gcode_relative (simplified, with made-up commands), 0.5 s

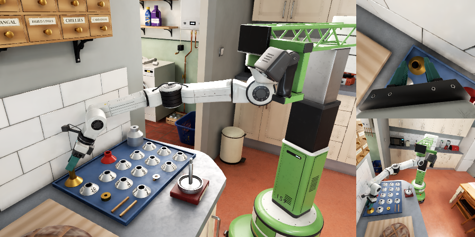R 1064 -286 99, 52 -17 -84, -31 -95 0, 44. Base. Camera 1120 692 689, -46 -79 -40, -87 50 1

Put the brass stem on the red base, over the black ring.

G91 G1 X0.0 Y0.2 Z-11.1 A0.0 B0.0 C0.0 S3.8
